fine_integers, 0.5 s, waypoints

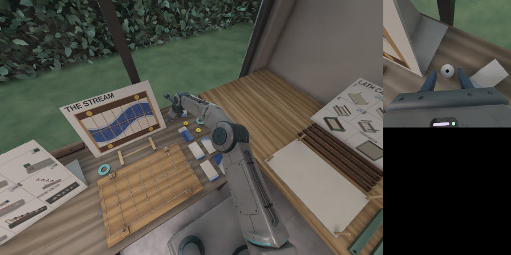R 133 774 32, -21 37 -91, 87 50 0, 51. Base. Head 60 54. Camera -40 214 717, 29 51 -81, 87 -50 0
13263,77422,3248,-13703,-23793,-3087,5107,0,0,0,10512,9489

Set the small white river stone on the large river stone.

12887,78153,1557,-13704,-23795,-3085,2907,8,1,-2,10506,9490
